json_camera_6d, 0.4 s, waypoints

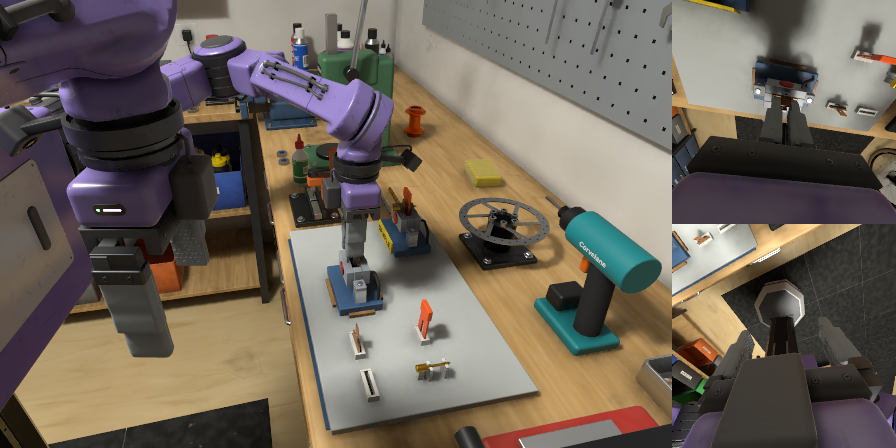R -132 55 366, 1 83 55, -1 55 -83, 94. L 26 33 708, -2 84 55, 21 54 -82, 12. Base. Camera 527, -1 -83 -55
{"right": {"position": [-0.132, 0.055, 0.366], "rotation": [1.000, 0.001, -0.015, -0.013, 0.553, -0.833], "gripper": 0.094}, "left": {"position": [0.026, 0.033, 0.708], "rotation": [0.978, -0.096, 0.185, 0.207, 0.538, -0.817], "gripper": 0.012}, "base": [0.000, 0.000, 0.000]}

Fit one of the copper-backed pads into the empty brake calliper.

{"right": {"position": [-0.132, 0.054, 0.366], "rotation": [1.000, 0.001, -0.016, -0.014, 0.553, -0.833], "gripper": 0.094}, "left": {"position": [0.026, 0.035, 0.710], "rotation": [0.978, -0.095, 0.186, 0.207, 0.540, -0.816], "gripper": 0.000}, "base": [0.000, 0.000, 0.000]}
